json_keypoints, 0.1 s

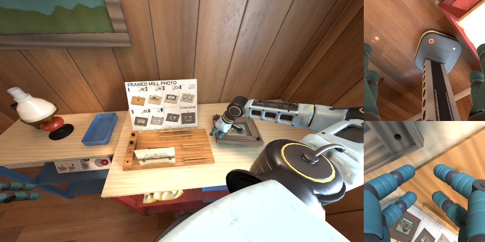R 337 -437 92, 23 6 -97, -38 92 -3, 19, tips 18 -18 131, 19 18 131, -19 17 131, -19 -18 131. L 393 278 267, 0 0 -100, 32 -95 0, 112, tips 19 66 131, 19 -66 131, -19 -66 131, -19 66 131. Base. Head -36 46. Camera 117 -48 618, 56 -41 -72, -59 -81 0
{"right": {"points": [309.2, -443.9, 209.1, 344.3, -455.0, 93.1, 329.2, -418.6, 91.8], "thumb": [18.3, -17.6, 130.6], "index": [18.6, 18.0, 130.8], "middle": [-18.6, 17.4, 131.2], "ring": [-18.6, -17.6, 130.6]}, "left": {"points": [392.7, 277.8, 387.4, 413.5, 215.5, 267.3, 371.7, 340.4, 267.4], "thumb": [18.6, 66.1, 131.0], "index": [18.6, -66.1, 131.0], "middle": [-18.6, -66.1, 131.0], "ring": [-18.6, 66.1, 131.0]}, "base": [0.0, 0.0, 0.000], "head": [-0.633, 0.810]}

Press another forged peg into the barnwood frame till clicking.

{"right": {"points": [346.5, -388.8, 210.5, 382.2, -396.3, 94.4, 364.9, -361.1, 93.5], "thumb": [18.3, -17.3, 130.5], "index": [18.6, 18.1, 130.7], "middle": [-18.6, 17.5, 131.3], "ring": [-18.6, -16.9, 130.5]}, "left": {"points": [392.6, 277.9, 387.4, 413.4, 215.7, 267.2, 371.5, 340.6, 267.5]}}
